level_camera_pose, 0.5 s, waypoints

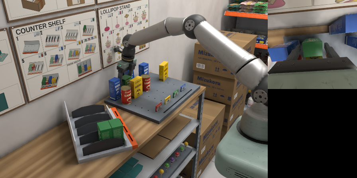R -68 586 1277, -16 98 13, 61 0 79, 78. Base. Camera 688, -1 45 89, 100 3 0
R483646569484598513561500579078 B500500500

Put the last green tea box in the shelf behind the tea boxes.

R483646569484598512560500580051
